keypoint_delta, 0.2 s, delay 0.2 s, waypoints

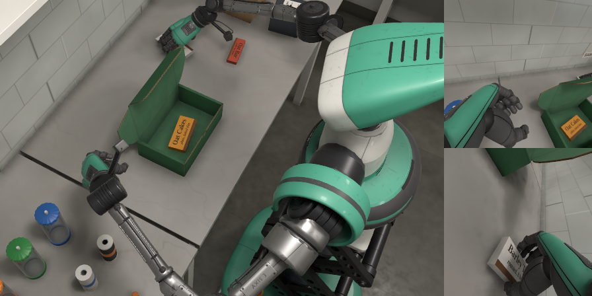R -77 1300 1190, -36 87 34, -68 1 -74, 54, tips 15 10 124, 21 78 125, 4 79 125, -12 73 122, -28 90 109. L -192 1077 599, 36 76 53, 88 -10 -46, 30, tips 15 -24 124, 21 -69 125, 4 -69 125, -12 -70 122, -28 -72 109. Base. Camera 1321, 5 85 52, 100 -6 0

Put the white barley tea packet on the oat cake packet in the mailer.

R506384497491501488510500509t500508499i500494499m500496499r500500500l500500500 L500500501504500497496501502t500500500i500500500m500500500r500500500 B500500500
